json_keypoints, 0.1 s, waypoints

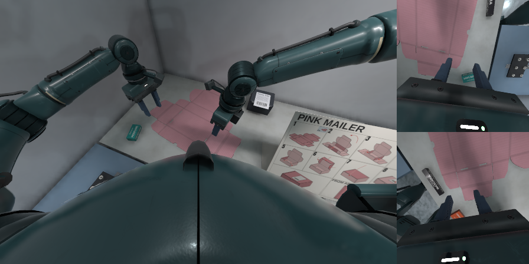R 386 -76 178, 8 11 -99, 83 -56 0, 50. L 468 179 191, -8 -12 -99, -84 55 0, 50. Base. Head 0 56. Camera 100 0 569, 56 0 -83, 0 -100 0
{"right": {"points": [376.3, -89.1, 297.3, 356.6, -56.3, 178.4, 414.5, -95.0, 178.5]}, "left": {"points": [477.6, 192.5, 309.5, 438.7, 197.7, 190.8, 497.3, 159.5, 190.5]}, "base": [0.0, 0.0, 0.000], "head": [0.000, 0.977]}

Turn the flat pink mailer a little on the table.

{"right": {"points": [380.6, -90.8, 276.8, 361.7, -56.7, 158.1, 419.6, -95.5, 158.2]}, "left": {"points": [491.5, 194.0, 292.7, 451.9, 198.3, 174.3, 510.9, 160.6, 173.8]}, "base": [-0.4, 0.0, 0.000]}
